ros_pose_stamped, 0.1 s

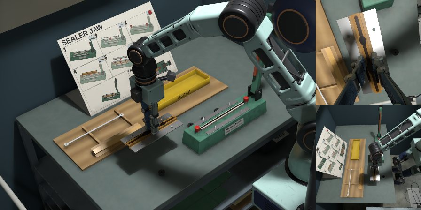R 489 208 126, 0 -1 -100, -100 -1 0, 16. Base. Camera -523 875 1151, 65 -45 -61, -61 -79 -8
pose: {position: {x: 0.4889, y: 0.2077, z: 0.1262}, orientation: {x: 0.710, y: -0.704, z: 0.002, w: 0.005}}
gripper: {position: 0.0159}
base: {forward: 0.0000, left: 0.0000, turn_left: 0.000}

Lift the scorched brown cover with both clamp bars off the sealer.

pose: {position: {x: 0.4926, y: 0.2232, z: 0.0928}, orientation: {x: 0.710, y: -0.704, z: 0.002, w: 0.001}}
gripper: {position: 0.0084}
base: {forward: 0.0001, left: -0.0001, turn_left: 0.000}
